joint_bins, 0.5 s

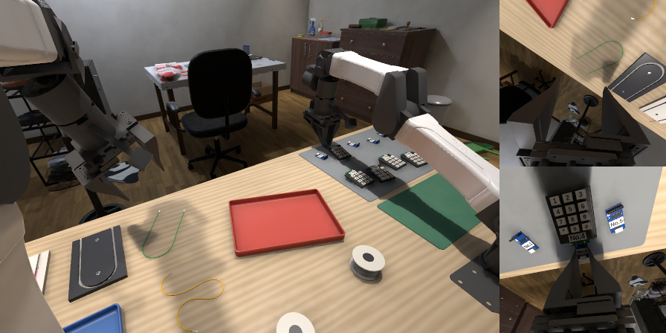R joints -3 72 13 90 90 -3, 547 -325 17, 9 0 -100, -1 100 0, 19. L joints 2 13 87 63 74 23, 419 222 143, 27 -28 -92, -27 90 -35, 75. Camera 11 195 396, 77 -35 -54, -44 -90 -4

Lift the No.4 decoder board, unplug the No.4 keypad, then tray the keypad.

128 98 155 126 126 135 30 129 120 140 114 117 144 255
